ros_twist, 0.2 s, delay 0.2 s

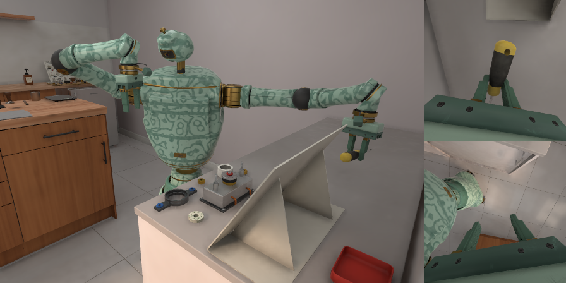R 386 -131 249, -1 0 -100, 99 -17 -1, 65. L 459 666 133, 0 -1 -100, -75 -67 0, 28. Base. Camera 1312 251 447, -94 -8 -32, -9 100 2

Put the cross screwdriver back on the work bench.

right_twist: {linear: {x: 0.000, y: 0.000, z: 0.000}, angular: {x: 0.00, y: 0.00, z: 0.00}}
right_gripper: {position: 0.065}
left_twist: {linear: {x: 0.014, y: 0.031, z: -0.050}, angular: {x: 0.00, y: 0.00, z: 0.00}}
left_gripper: {position: 0.000}
cmd_vel: {linear: {x: 0.001, y: -0.001}, angular: {z: 0.00}}
